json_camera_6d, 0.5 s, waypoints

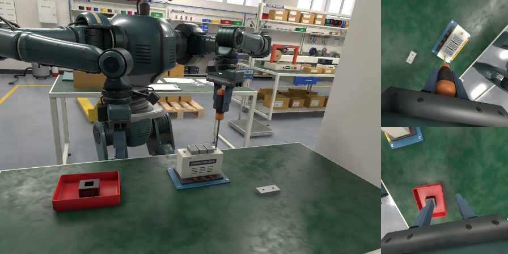R -179 53 641, -7 93 35, 35 35 -87, 52. L 98 -66 822, -8 93 35, -67 -31 67, 29. Base. Camera 470, 8 -93 -35
{"right": {"position": [-0.179, 0.053, 0.641], "rotation": [0.935, -0.056, 0.350, 0.347, 0.352, -0.869], "gripper": 0.052}, "left": {"position": [0.098, -0.066, 0.822], "rotation": [-0.736, 0.187, -0.650, -0.673, -0.309, 0.672], "gripper": 0.029}, "base": [0.000, 0.000, 0.000]}

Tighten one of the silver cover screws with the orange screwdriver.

{"right": {"position": [-0.179, 0.053, 0.641], "rotation": [0.932, -0.053, 0.358, 0.353, 0.350, -0.868], "gripper": 0.052}, "left": {"position": [0.098, -0.067, 0.822], "rotation": [-0.403, 0.295, -0.866, -0.912, -0.212, 0.352], "gripper": 0.001}, "base": [-0.001, 0.000, 0.000]}
